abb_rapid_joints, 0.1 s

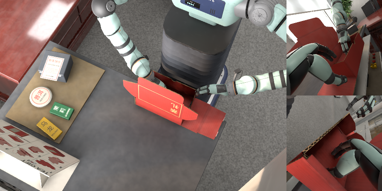R joints 105 38 -129 106 21 -1 60, 417 -39 818, 10 -2 -99, -1 100 -2, 39, tips 13 14 104, 18 66 105, 4 65 105. L joints 32 82 -61 131 -15 0 87, 357 151 884, 13 -50 -85, -56 67 -48, 53, tips 12 -6 104, 18 -72 105, 3 -72 105. Torso joints 246. Base. Camera 1112 246 2420, -37 -19 -91, -45 89 0
T_ROB_R: MoveAbsJ [104.9,38.2,-128.7,105.9,21.3,-0.6,59.7], vmax, fine, tool0;
T_ROB_R: g_MoveTo 39.3;
T_ROB_R: Set_thumb [12.9,13.6,104.3];
T_ROB_R: Set_index [17.5,65.7,105.0];
T_ROB_R: Set_middle [3.8,65.3,104.9];
T_ROB_L: MoveAbsJ [31.5,81.9,-60.9,130.6,-15.3,-0.2,86.6], vmax, fine, tool0;
T_ROB_L: g_MoveTo 53.4;
T_ROB_L: Set_thumb [12.5,-6.1,103.9];
T_ROB_L: Set_index [17.9,-72.1,105.2];
T_ROB_L: Set_middle [3.1,-72.1,105.0];
Set_torso [246.1];
Set_base [0.0,0.0,0.0];

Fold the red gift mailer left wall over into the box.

T_ROB_R: MoveAbsJ [103.2,37.9,-128.2,104.8,20.9,-0.9,59.1], vmax, fine, tool0;
T_ROB_R: g_MoveTo 39.4;
T_ROB_R: Set_thumb [12.8,13.1,103.8];
T_ROB_R: Set_index [17.6,65.5,105.0];
T_ROB_R: Set_middle [3.8,65.2,104.9];
T_ROB_L: MoveAbsJ [4.5,73.9,-38.5,128.5,-18.0,5.9,81.9], vmax, fine, tool0;
T_ROB_L: g_MoveTo 53.3;
T_ROB_L: Set_thumb [12.3,-6.6,104.0];
T_ROB_L: Set_index [17.8,-72.2,105.2];
T_ROB_L: Set_middle [3.1,-72.3,105.1];
Set_base [0.0,0.1,0.0];
